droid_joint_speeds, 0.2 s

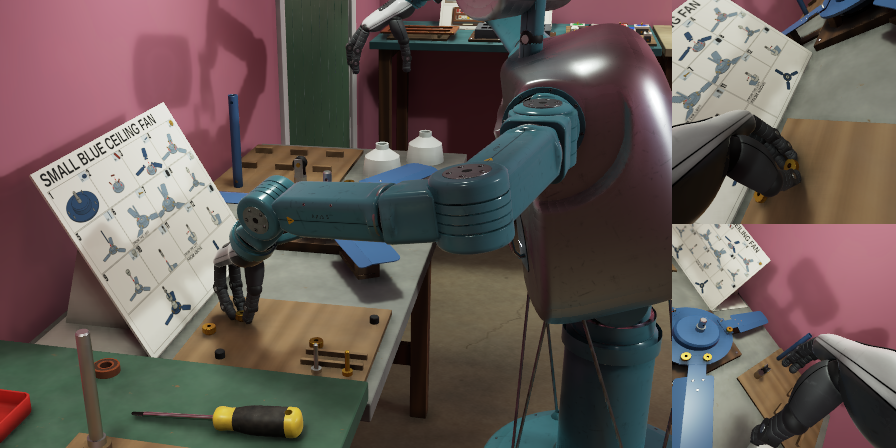R joints 150 67 -88 129 98 -85 51, 468 -230 272, 0 0 -100, 97 26 0, 86, tips 15 -4 124, 21 97 125, 4 98 125. L joints 108 81 -96 102 100 -46 -20, 563 389 24, 0 0 -100, -81 58 0, 11, tips 15 -33 124, 24 -59 126, 6 -58 125. Torso joints 96. Base. Camera 146 1512 616, 22 -91 -36, -97 -23 -2

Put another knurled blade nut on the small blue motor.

[0.00, 0.00, 0.00, 0.00, 0.00, 0.00, 0.00, 0.10, 0.000, 0.000, 0.000, 0.000, 0.000, 0.000, 0.000, 0.000, 0.000, 0.05, 0.02, 0.05, 0.02, 0.01, -0.09, 0.03, 1.00, 0.000, 0.000, 0.000, 0.004, -0.001, -0.005, 0.000, 0.000, 0.000, 0.000, 0.000, 0.000, 0.00]
